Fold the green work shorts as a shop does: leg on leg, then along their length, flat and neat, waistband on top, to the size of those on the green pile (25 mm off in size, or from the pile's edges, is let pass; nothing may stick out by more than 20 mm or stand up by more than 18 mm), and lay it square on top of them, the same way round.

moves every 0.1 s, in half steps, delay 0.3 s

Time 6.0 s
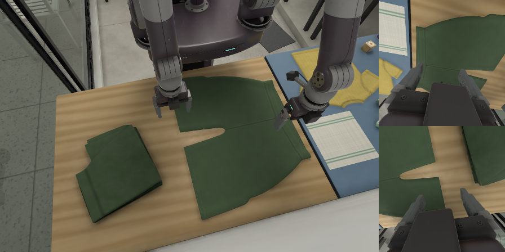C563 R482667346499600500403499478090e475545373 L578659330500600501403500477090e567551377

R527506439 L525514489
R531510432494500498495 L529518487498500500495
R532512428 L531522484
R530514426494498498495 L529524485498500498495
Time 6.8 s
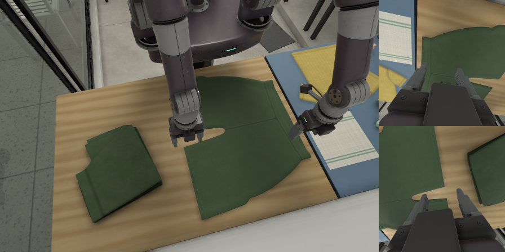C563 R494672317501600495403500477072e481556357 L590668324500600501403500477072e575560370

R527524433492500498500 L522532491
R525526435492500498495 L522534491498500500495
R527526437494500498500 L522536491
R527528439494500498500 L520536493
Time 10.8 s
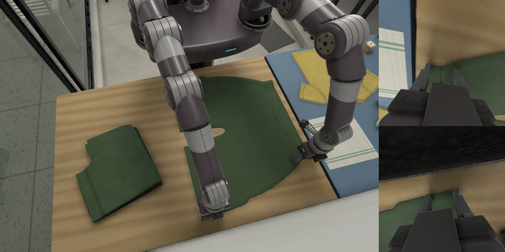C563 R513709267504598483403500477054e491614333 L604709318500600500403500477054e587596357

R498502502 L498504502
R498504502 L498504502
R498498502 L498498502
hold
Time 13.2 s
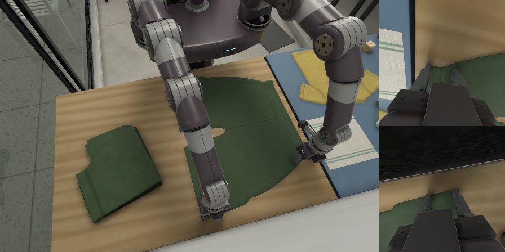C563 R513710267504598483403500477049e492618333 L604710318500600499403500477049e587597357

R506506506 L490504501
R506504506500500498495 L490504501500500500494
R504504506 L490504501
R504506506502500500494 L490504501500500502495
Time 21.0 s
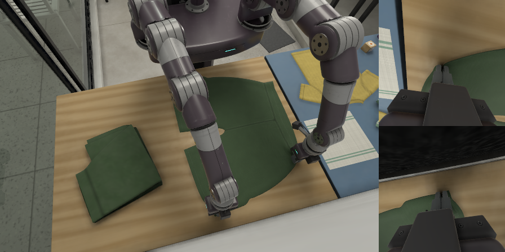C563 R519707268505598483403501477005e495613334 L598709317500600500403500477005e583594357

R495460512500500500500 L496476508
R495460514 L496476508
R495462516500500500500 L497478510500500498500
R495462514 L499476510498500498500
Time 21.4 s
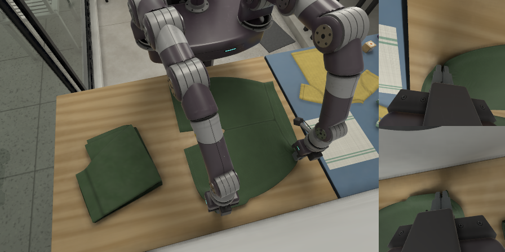C563 R519699271505598482403500477005e494601335 L598704318500600498403499477005e583588358

R495464516498500500500 L497478510
R495466516 L497480510498500500500
R495472514 L497482510
R497478510 L496486508498500500500
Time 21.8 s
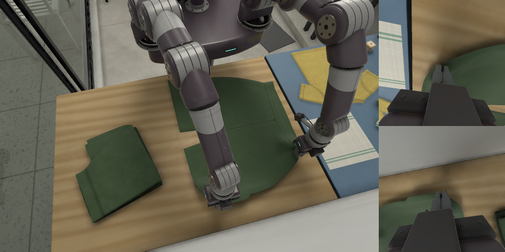C563 R518691273505598481403500477005e494591337 L598699320501600497403500477005e583583360

R496484508 L498490504
R496492506
hold
hold
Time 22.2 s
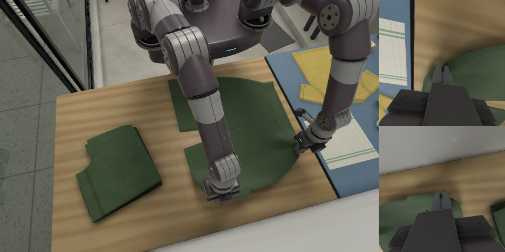C563 R517685276505598481403500477005e493586339 L597696322500600496403500477005e582580361

L498496502
hold
hold
hold
hold
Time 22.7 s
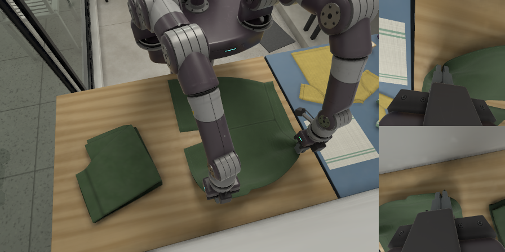C563 R517685276505598481403500477005e493586339 L597695322500600496403499477005e582580361

R500488504498500500500 L500492504500500498500
R500480508 L500486506
R497478512 L498484508
R497476512498500500500 L497486510498500498500
R495474516 L497486510
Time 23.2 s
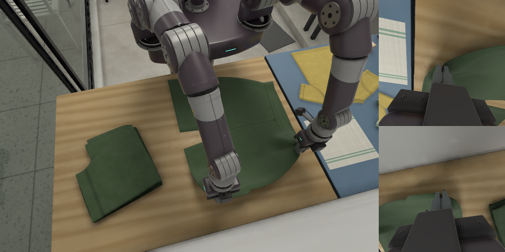C563 R517683276505598480403500477005e493584340 L597694322501600496403500477005e582578362

R495472518 L497484510
R493470522500500498500 L497480514498500500500
R493466526498500498500 L495478516
R492462530 L495476520496500498500
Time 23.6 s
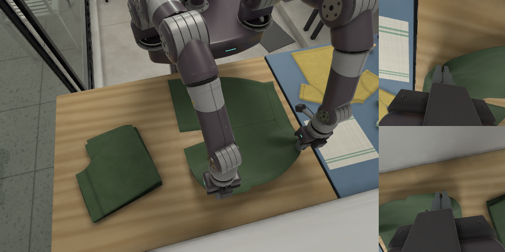C563 R517678280505598479403500477005e493578343 L597691324502600495403501477005e582575363

R492460532 L495476520
R490460533498500500500 L495476520498500500500
R490462535 L495476522498500500500
R490462537 L495476522496500498500
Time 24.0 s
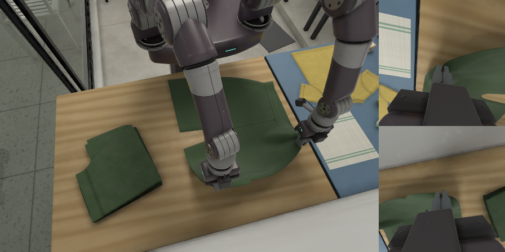C563 R515670286506597478403500477005e491568348 L596686328503600492403501477005e581569367

R490462537498500500500 L493476520496500498500
R490464537 L493476520496500498500
R490466537 L493478522
R490466537500500500500 L493480524498500500500
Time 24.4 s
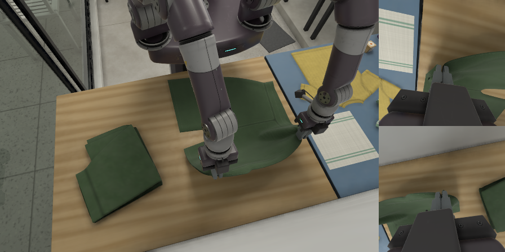C563 R514663292506597476403500477005e488559355 L595682331503599490403501477005e580563371

R490466539498500500500 L493480524496500500500
R490466541 L493478524
R488468543498500500500 L495478524498500498500
R488470543 L493482526496500498500
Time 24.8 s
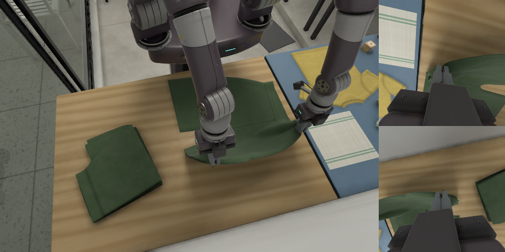C563 R512655300506597475403500477005e486551363 L594677336504599487403500477005e579558376

R488470543 L493482526
R488472545500500500500 L493482526498500500500
R488476547 L493486528496500498500
R488478547498500500500 L494486530
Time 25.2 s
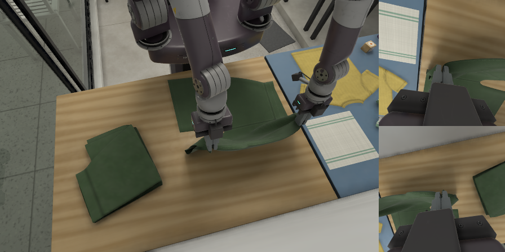C563 R510648309506596473403500477005e482545372 L592673342504599484403500477005e577553381

R488480547 L494486530498500500500
R486482549500500498500 L492490530496500500500
R487484551500500498500 L492490530496500498500
R488486547498500500500 L493490528
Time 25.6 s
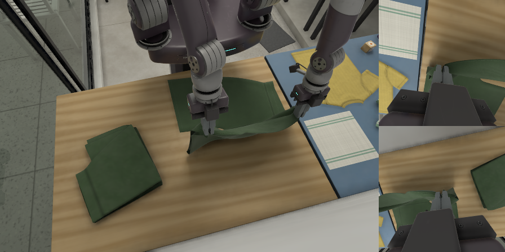C563 R507643321506596472403500477005e478540382 L591670348505598481403500477005e576550386

R488490543 L493492526498500500500
R490492539e489488527 L493496524498500500500
R492494534500500500500e491486522 L495496522498500500500
R491496528e493490518 L495498518498500500500
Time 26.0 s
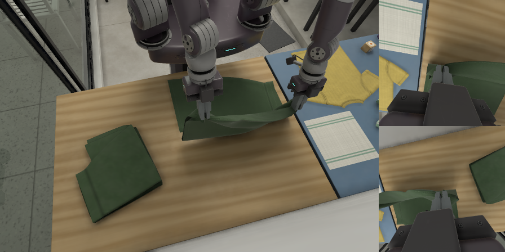C563 R505640330507595470403500477005e474537391 L590668353506598479403501477005e573548393

R493498524500500500500e495492514 L497498514498500498500
R495498518e497494510 L497498512
R497498514e498496508 L497498510
Re498498504
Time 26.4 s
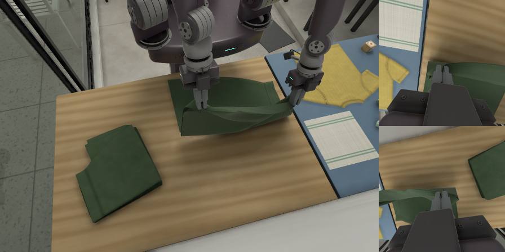C563 R503639337507595470403500477005e472534396 L589668358506597477403501477005e572549398

R498498504
L500500502
hold
hold
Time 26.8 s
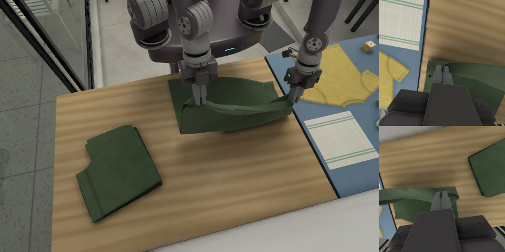C563 R503639339507595470403500477005e471534397 L588668359506597477403501477005e571548399

hold
hold
hold
hold
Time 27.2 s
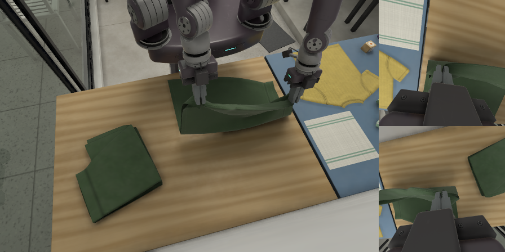C563 R503639339507595470403500477005e471534397 L588668359506597477403501477005e571549399

hold
hold
hold
hold
